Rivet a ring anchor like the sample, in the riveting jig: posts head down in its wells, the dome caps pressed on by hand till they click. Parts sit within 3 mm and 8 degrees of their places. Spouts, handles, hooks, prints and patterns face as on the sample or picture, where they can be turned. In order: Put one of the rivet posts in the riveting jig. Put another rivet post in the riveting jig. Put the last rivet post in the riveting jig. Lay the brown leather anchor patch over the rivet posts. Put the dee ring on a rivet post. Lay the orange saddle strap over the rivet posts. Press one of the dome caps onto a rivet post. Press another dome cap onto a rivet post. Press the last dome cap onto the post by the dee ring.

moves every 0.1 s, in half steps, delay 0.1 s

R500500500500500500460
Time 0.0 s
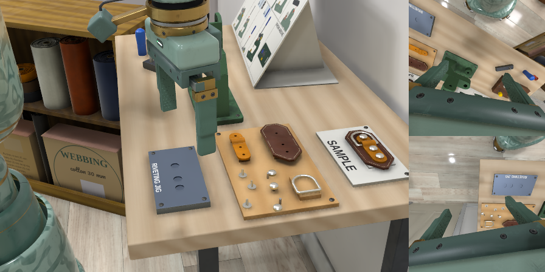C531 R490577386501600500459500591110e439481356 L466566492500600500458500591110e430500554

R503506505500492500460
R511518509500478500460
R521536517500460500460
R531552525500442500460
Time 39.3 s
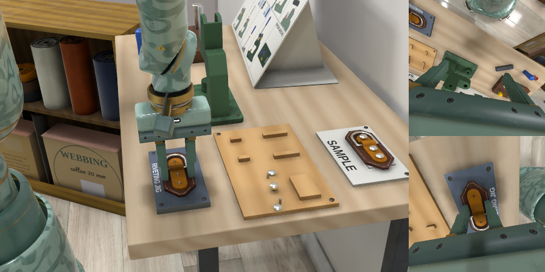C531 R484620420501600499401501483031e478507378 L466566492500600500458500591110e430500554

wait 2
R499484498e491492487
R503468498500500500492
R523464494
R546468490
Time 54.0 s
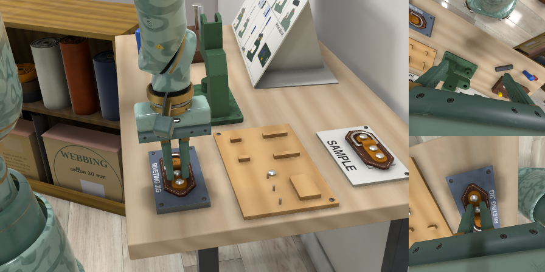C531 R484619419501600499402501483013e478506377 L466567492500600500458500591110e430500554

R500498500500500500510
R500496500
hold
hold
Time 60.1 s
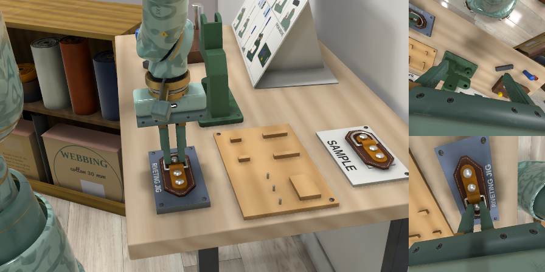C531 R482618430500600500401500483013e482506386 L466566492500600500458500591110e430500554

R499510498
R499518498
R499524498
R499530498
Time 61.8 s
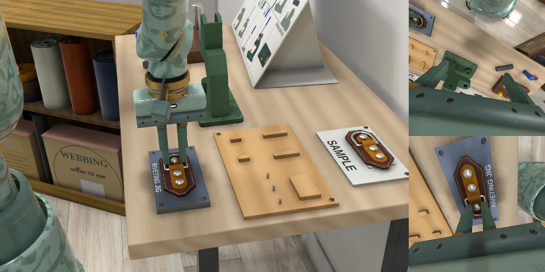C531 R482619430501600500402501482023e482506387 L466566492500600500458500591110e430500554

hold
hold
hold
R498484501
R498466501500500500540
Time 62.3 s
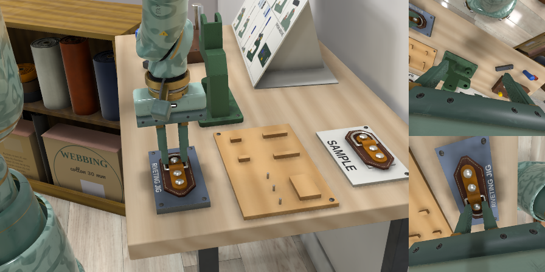C531 R482618430501600500402500482021e482505387 L466566492500600500458500591110e430500554

R500440500500500500540e476458480
R499422498500500500540e466444472
R497414499498500501540e461440476
R497416499497500499535
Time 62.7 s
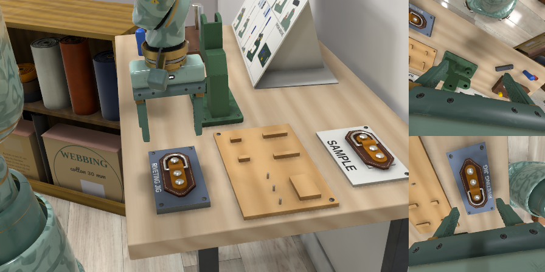C531 R482604430501600500402501483090e477496383 L466566492500600500458500591110e430500554

R497436499
R500458500
R500480500
R499494498
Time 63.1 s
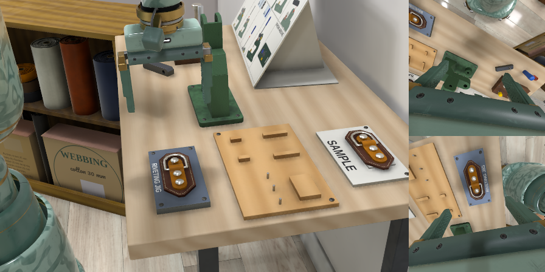C531 R482591430501600500401501483110e470487379 L466566492500600500458500591110e430500554

hold
hold
hold
hold
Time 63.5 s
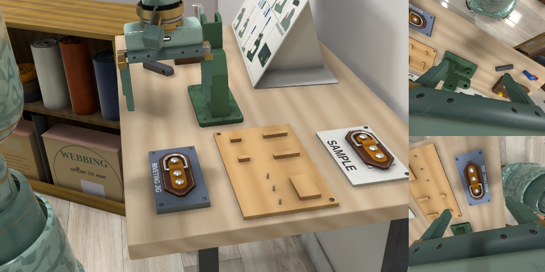C531 R482591430501600499401501483110e470486379 L466566492500600500458500591110e430500554

hold
hold
hold
hold
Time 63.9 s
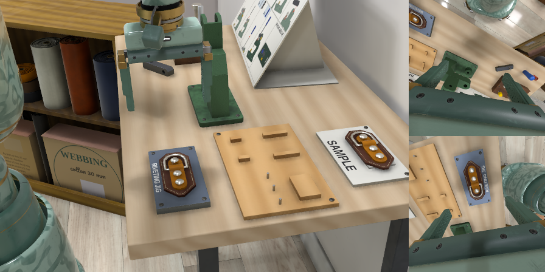C531 R482591430501600499401501483110e470486379 L466566492500600500458500591110e430500554

done
